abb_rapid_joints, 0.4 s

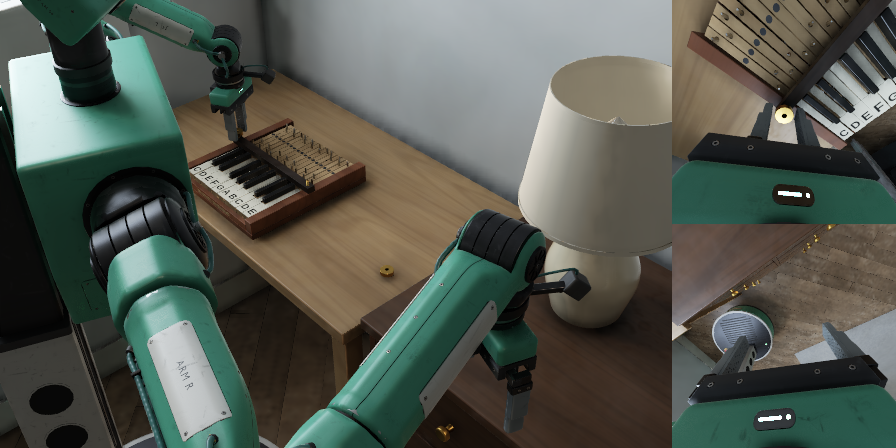R joints 18 87 -5 120 -86 103 -149, 416 -479 1058, 0 0 -100, 0 -100 0, 110. L joints 42 103 -72 119 -96 59 157, 338 553 857, 1 -1 -100, -67 -74 0, 33. Torso joints 638. Base. Camera 61 -1060 1824, 23 76 -61, 94 -33 -5
T_ROB_R: MoveAbsJ [18.1,87.2,-4.9,120.3,-85.6,102.7,-148.7], vmax, fine, tool0;
T_ROB_R: g_MoveTo 110.0;
T_ROB_L: MoveAbsJ [42.3,102.7,-72.4,119.3,-96.1,59.4,157.4], vmax, fine, tool0;
T_ROB_L: g_MoveTo 33.5;
Set_torso [638.4];
Set_base [0.0,0.0,0.0];

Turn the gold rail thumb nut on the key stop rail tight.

T_ROB_R: MoveAbsJ [18.2,87.0,-5.0,120.3,-85.7,102.9,-148.7], vmax, fine, tool0;
T_ROB_L: MoveAbsJ [41.1,102.5,-71.3,119.0,-95.7,59.4,131.6], vmax, fine, tool0;
T_ROB_L: g_MoveTo 17.9;
